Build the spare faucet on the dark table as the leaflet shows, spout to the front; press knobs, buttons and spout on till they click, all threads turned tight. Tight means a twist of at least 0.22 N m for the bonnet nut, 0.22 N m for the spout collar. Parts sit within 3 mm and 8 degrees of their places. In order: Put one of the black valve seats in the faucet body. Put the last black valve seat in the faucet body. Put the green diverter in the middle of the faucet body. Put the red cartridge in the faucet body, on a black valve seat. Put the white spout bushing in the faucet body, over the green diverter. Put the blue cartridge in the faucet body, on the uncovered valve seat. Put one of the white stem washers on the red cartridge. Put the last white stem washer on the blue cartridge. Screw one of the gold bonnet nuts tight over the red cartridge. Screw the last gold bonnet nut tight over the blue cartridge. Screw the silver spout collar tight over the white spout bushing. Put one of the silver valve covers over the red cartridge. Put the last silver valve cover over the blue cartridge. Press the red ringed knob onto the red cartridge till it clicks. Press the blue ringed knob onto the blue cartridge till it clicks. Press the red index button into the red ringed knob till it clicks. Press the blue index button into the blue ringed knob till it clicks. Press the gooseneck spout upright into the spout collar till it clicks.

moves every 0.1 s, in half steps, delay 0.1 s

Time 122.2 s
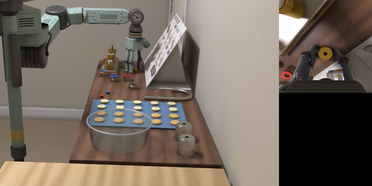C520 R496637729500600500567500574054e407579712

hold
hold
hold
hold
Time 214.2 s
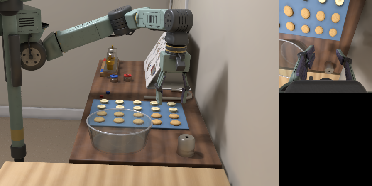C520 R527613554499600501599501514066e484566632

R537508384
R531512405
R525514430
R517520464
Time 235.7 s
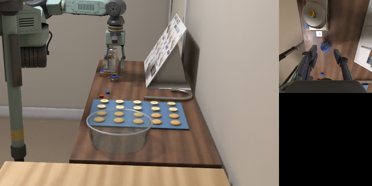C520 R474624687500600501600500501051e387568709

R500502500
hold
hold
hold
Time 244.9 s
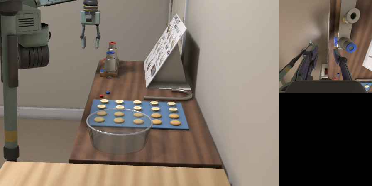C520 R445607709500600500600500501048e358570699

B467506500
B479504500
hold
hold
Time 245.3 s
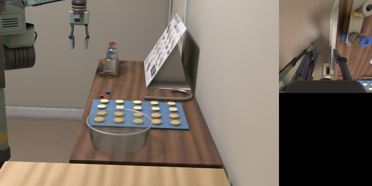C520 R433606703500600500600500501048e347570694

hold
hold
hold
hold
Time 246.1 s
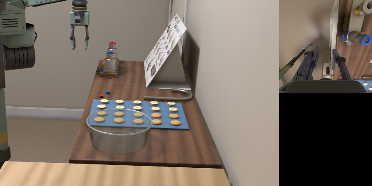C520 R435607701500600500600500501039e347570694

R540522410500496500500
R548526394500494500500
R551528384500494500500e558466510
R556530378498492499500e576476518
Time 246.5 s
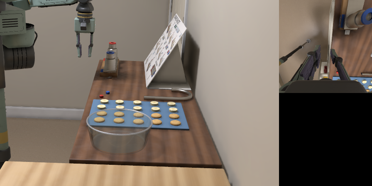C520 R443611682500600501600500505030e354566696

R555530379498492499500e594496529
R556532378498494499500e617516535
R555532379498494499500e625512525
R553532385498494499500e632518517
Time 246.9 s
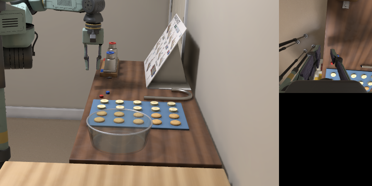C520 R454618657499600501600501510030e373564701

R549532390499494497500e632512504
R541532408e613514497
R533530431498496499500e592526498
R518528462498498499500e559536502
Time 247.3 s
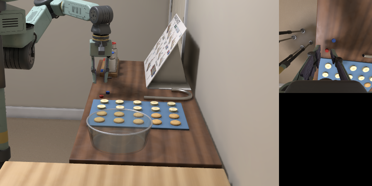C520 R463624636500600501599500513030e399565702

R507526486
R501516496
hold
hold
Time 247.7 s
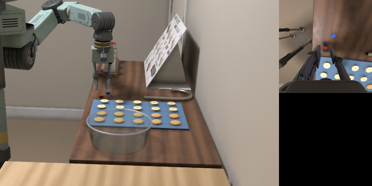C520 R465629633500600500599500514030e407570702

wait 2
R500510500
R500522500
R500534500
R500536500
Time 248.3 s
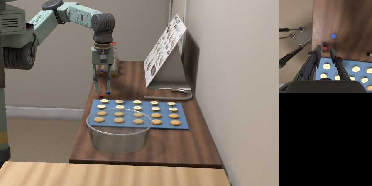C520 R465631633500600500599500514030e407571702

R500530500
R500520500
R500510500
hold
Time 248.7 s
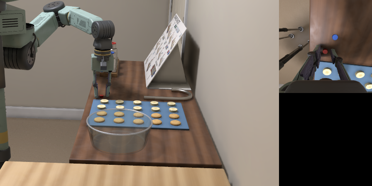C520 R465637633500600500599500514030e408574703

hold
R500500500500500500481
hold
hold
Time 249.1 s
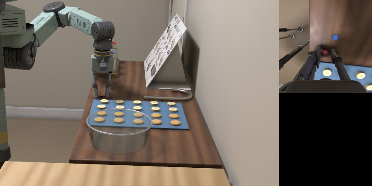C520 R465637633500600500599500514028e408574703

hold
hold
hold
hold
hold
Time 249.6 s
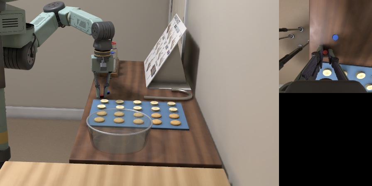C520 R465637633500600500599500514014e408574703

R500478500
R499454502
R499426510
R500412519500498500500
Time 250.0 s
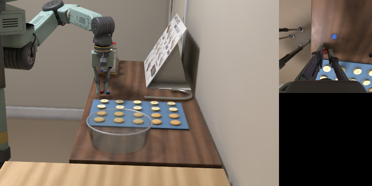C520 R465631633500600500599500514014e407572703

R501410532
R501420545500498500500
R500436561499496502500
R499452576
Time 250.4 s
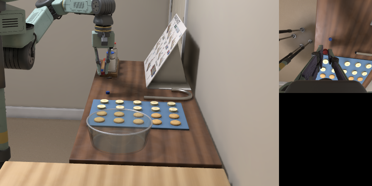C520 R465614641501600500599499515014e401567702

R501468594500496500500
R501482606502496501500
R500490621502496501500e438500501
R502494634502496501500e436492496
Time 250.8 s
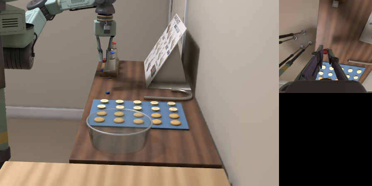C520 R465608660500600499598500518014e391570704

R500494638503496499500e448502498
R501496640503496499500e457496495
R501494640502496501500e469484491
R500494638502496501500e485490495
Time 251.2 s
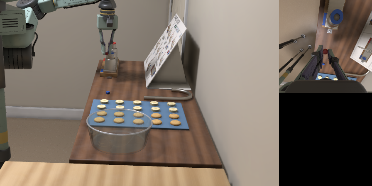C520 R465606689500600499598500521014e380570704

R503494637503496499500
R503496643503496499500
R502496639503496499500
R501494636
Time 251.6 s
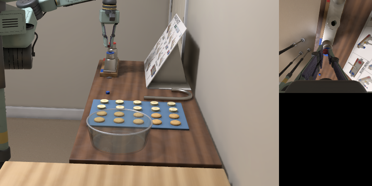C520 R465605717500600499597500523014e379570704

R501494640504496501500
R502496639504496501500
R505496637
R504498627
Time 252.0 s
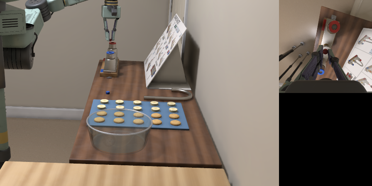C520 R465604745500600498597501526014e389570704

R503504607504498499500
R503510582
R502518547
R503520522
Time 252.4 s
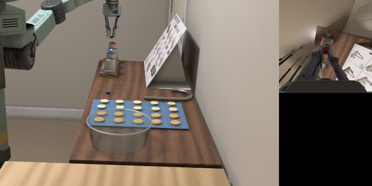C520 R465605765500600499596500527014e405571703

R504514506
R504506501
hold
hold
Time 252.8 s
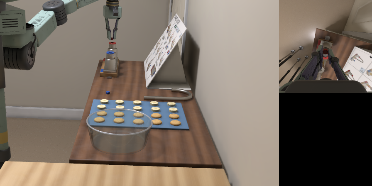C520 R466608767500600500596500527014e407572703

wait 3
R504500489
R505500479
R507502473
R505502474
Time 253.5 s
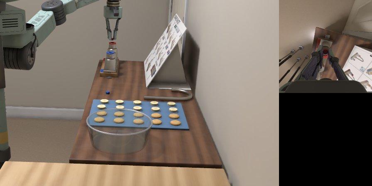C520 R466608765500600501596500527014e405572703

R504504482
R502504494
R500506500
R500510500
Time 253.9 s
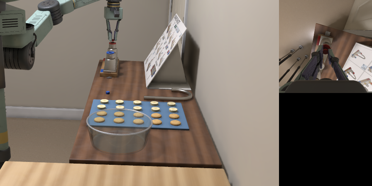C520 R467608761500600501596500527014e402573704

R500512500
R500512500
hold
hold
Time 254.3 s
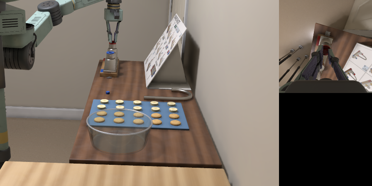C520 R467610761500600500596500527014e401574704

R500500500
hold
R500500500500500500510
hold
hold
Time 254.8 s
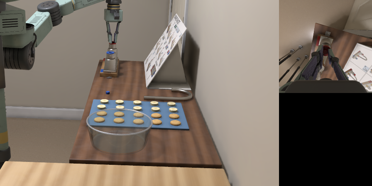C520 R467611761500600500596500527016e401574704

hold
R500498500
R500490500
R500484500500500500476
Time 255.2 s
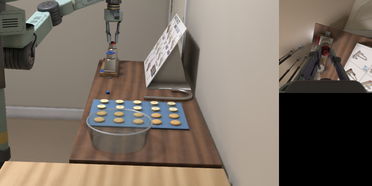C520 R467610761500600500596500527024e401574704

R500486500
hold
hold
hold
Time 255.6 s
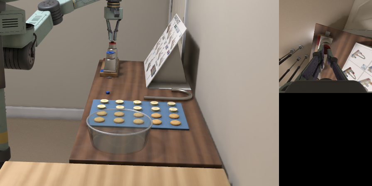C520 R467608761500600500596500527005e402573704

hold
hold
R500504500
R500508500
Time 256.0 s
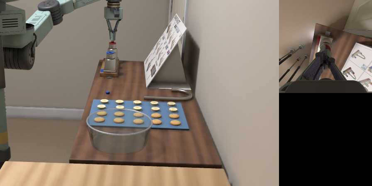C520 R467608761500600500596500527000e402573704

R499512502
R499510502
hold
hold
R500512500
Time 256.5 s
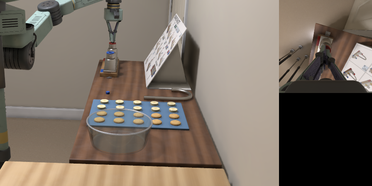C520 R467610761500600500596500527000e401573704

R500520500
R502526501
R502532501
R500532500
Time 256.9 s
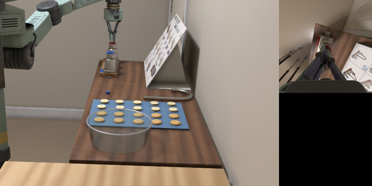C520 R467610761501600501596499527000e401574705

R499534502
hold
hold
hold
R500518500
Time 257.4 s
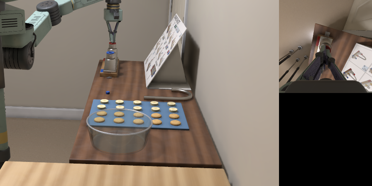C520 R467610761501600502596499527000e400574705

R500502500
R496484501
R487468500
R471466498
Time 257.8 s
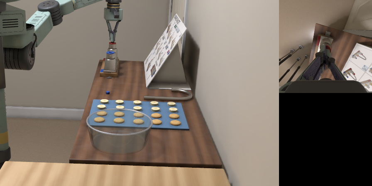C520 R467608761500600500596500527000e401573704

R456482497
R456494499
R465498498
R482500498
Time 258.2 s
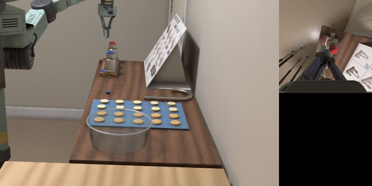C520 R459605761500600501596500527000e394571704

hold
hold
R500500500
hold
B497494500
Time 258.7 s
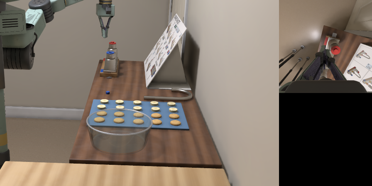C520 R457605761500600500596500527000e392571704

B491485500
B485476500
B484474500
B487479500
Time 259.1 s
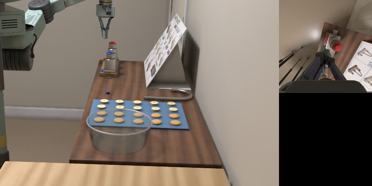C520 R458605755500600500596500527000e392571698

hold
hold
hold
hold
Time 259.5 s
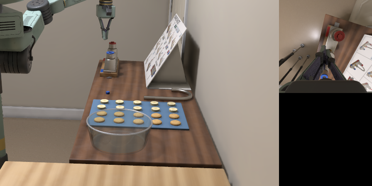C520 R459605748500600501596500527000e393571692

hold
hold
hold
R502502482500500500530
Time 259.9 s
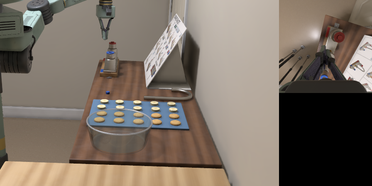C520 R458605749500600500596500527000e393571692

R505502457
R508502429
R511504408
R514506388
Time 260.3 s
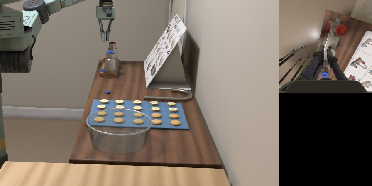C520 R459605741500600501596500527012e388571692

R515506374
R515506372
R516506370
R514506369
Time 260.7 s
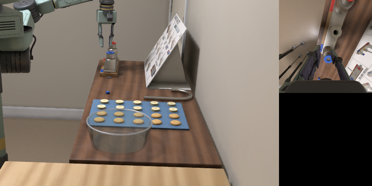C520 R462606717500600501596499527030e379570692

R515506367
R516506370
R517508368
R516508370
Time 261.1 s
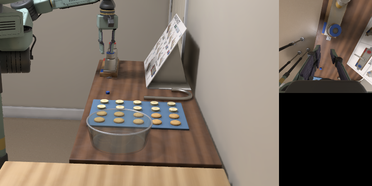C520 R465608690500600502596499527030e377568691

R516508370
R515514380
R515524386
R511538402
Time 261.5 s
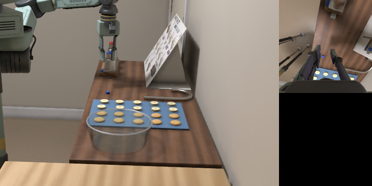C520 R468610664500600501596500527030e383565690

R510550419
R507562443
R506568464
R504558482
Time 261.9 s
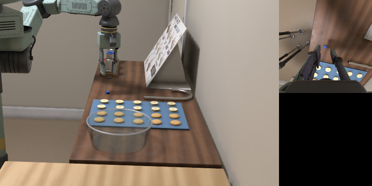C520 R470619648500600501596500527030e391565690

R502540494
R500520500e497504501
hold
hold
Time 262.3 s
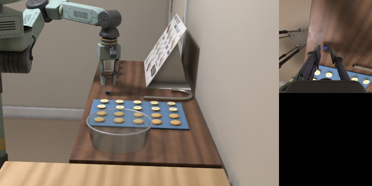C520 R470629645500600500596500527030e393568691

hold
hold
R500512500
R500524500
R498534499
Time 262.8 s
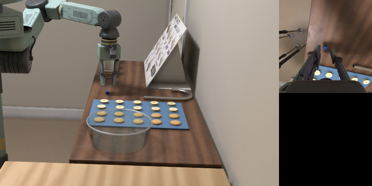C520 R470629645500600500596500527030e393568691

R498536499
R501528498
R500520500
R500510500
